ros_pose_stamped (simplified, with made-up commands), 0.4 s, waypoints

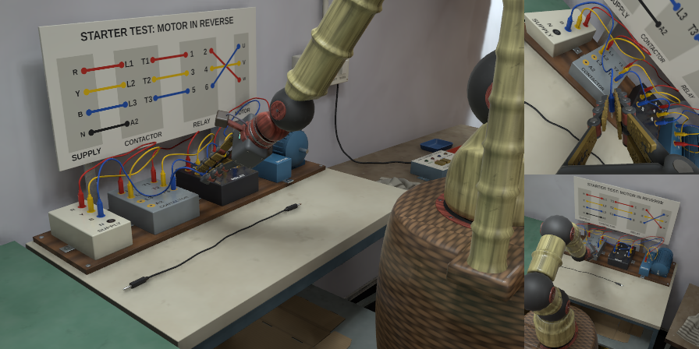R 611 78 131, 78 5 -63, 50 -65 57, 11. Base. Camera -239 847 561, 63 -69 -35, -74 -67 -1
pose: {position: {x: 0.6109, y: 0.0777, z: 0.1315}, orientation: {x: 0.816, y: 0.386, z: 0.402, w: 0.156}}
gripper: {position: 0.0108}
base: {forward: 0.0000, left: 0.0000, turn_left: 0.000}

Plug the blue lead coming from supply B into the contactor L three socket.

pose: {position: {x: 0.6265, y: 0.1348, z: 0.1411}, orientation: {x: 0.817, y: 0.165, z: 0.541, w: 0.117}}
gripper: {position: 0.0000}
